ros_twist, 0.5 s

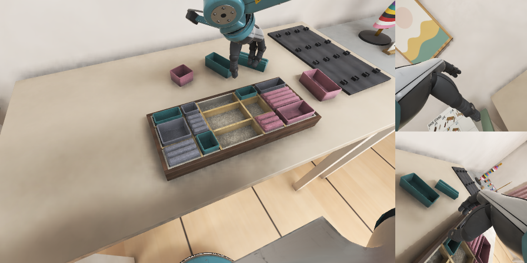R 555 -307 95, -3 -8 -100, 34 -94 6, 54, tips 15 13 124, 21 81 126, 5 82 125. L 460 302 376, 57 0 -82, -82 1 -57, 96, tips 15 12 123, 21 -106 124, 4 -106 125. Base. Head -22 54. Camera 198 -27 393, 55 -22 -81, -37 -93 0

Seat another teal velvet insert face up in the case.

right_twist: {linear: {x: 0.157, y: -0.162, z: -0.005}, angular: {x: 0.10, y: -0.02, z: 0.40}}
right_gripper: {position: 0.054}
right_thumb: {thumb_x: 0.000, thumb_y: 0.000, thumb_z: 0.000}
right_index: {index_x: 0.000, index_y: 0.000, index_z: 0.000}
right_middle: {middle_x: 0.000, middle_y: 0.000, middle_z: 0.000}
left_twist: {linear: {x: 0.000, y: 0.000, z: 0.000}, angular: {x: 0.00, y: 0.00, z: 0.00}}
left_gripper: {position: 0.096}
left_thumb: {thumb_x: 0.000, thumb_y: 0.000, thumb_z: 0.000}
left_index: {index_x: 0.000, index_y: 0.000, index_z: 0.000}
left_middle: {middle_x: 0.000, middle_y: 0.000, middle_z: 0.000}
cmd_vel: {linear: {x: 0.000, y: 0.000}, angular: {z: 0.000}}
head: {pan: 0.00, tilt: 0.00}
